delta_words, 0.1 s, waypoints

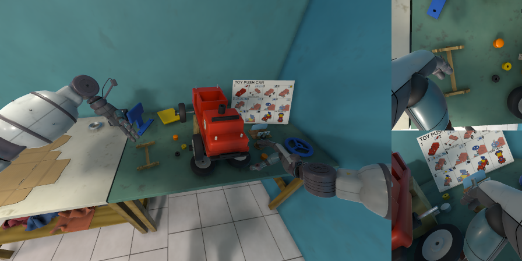R 301 520 409, -67 63 40, 51 -1 86, 119, tips 22 -27 144, 30 143 145, 6 143 146. L -292 414 448, 70 50 -51, 24 -84 -48, 119, tips 21 28 143, 30 -144 144, 5 -144 145. Base. Head -9 41. Camera 1413, 0 66 75, 100 0 0

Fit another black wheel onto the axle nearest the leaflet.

R left 26 down 26 away 16 tipaway 0 close 1t500499499i500500500m500500499 L left 1 down 1 tipnear 1t500500499i500500500m500499500 B501500500 E499500
